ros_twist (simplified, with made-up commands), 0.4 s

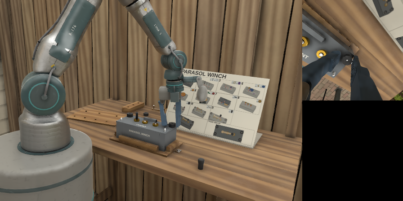R 470 -187 97, 6 -7 -100, 61 -79 9, 34. Base. Camera -322 -802 465, 70 66 -27, 70 -72 4

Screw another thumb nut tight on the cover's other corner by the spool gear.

twist: {linear: {x: 0.000, y: 0.000, z: 0.009}, angular: {x: 0.00, y: 0.00, z: 0.00}}
gripper: {position: 0.034}
cmd_vel: {linear: {x: 0.000, y: 0.000}, angular: {z: 0.000}}
